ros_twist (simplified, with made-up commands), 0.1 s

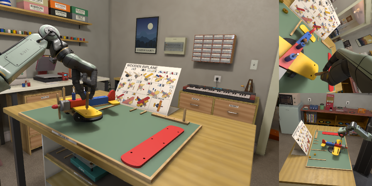R 216 -347 157, -40 -3 -92, 6 -100 1, 0, tips 20 44 149, 21 70 150, 8 54 76, -14 52 67. Base. Camera -495 -254 332, 89 -40 -22, -40 -91 5

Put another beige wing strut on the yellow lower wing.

twist: {linear: {x: 0.005, y: 0.003, z: -0.028}, angular: {x: 0.02, y: 0.05, z: -0.09}}
gripper: {position: 0.000}
thumb: {thumb_x: 0.000, thumb_y: 0.000, thumb_z: 0.000}
index: {index_x: 0.000, index_y: 0.000, index_z: 0.000}
middle: {middle_x: 0.000, middle_y: 0.000, middle_z: 0.000}
ring: {ring_x: 0.000, ring_y: 0.000, ring_z: 0.000}
cmd_vel: {linear: {x: 0.000, y: 0.000}, angular: {z: 0.00}}
